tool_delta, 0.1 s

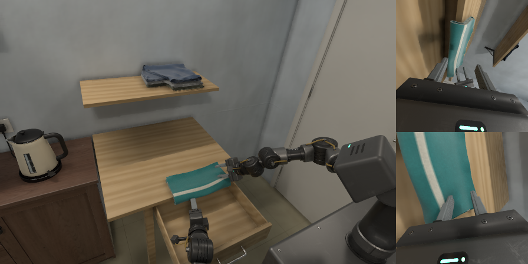R 167 772 833, -66 60 45, -31 -76 57, 40. L 38 753 578, -10 25 96, -12 -96 24, 65. Base. Camera 1623, 4 54 84, 100 -7 0

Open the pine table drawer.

R500500501500500500501 L498494526508504498500 B500500500
